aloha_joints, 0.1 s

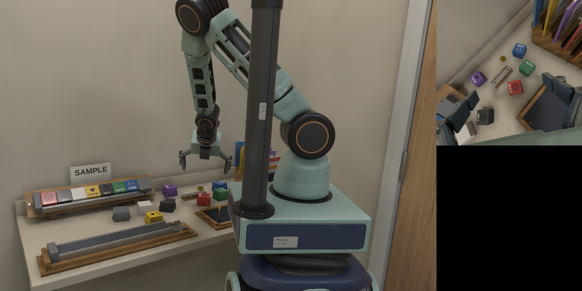R joints -86 40 -54 134 152 8 84, 467 206 962, 61 -2 -79, -12 -99 -6, 138. Torso joints 418. Base. Camera -761 278 1349, 97 -9 -23, -8 -100 4
[-1.509, 0.707, -0.950, 2.337, 2.648, 0.148, 1.471, 1.00, 0.418, 0.000, 0.000, 0.000]

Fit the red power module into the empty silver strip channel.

[-1.557, 0.761, -0.983, 2.335, 2.657, 0.139, 1.485, 1.00, 0.418, 0.000, 0.000, 0.000]
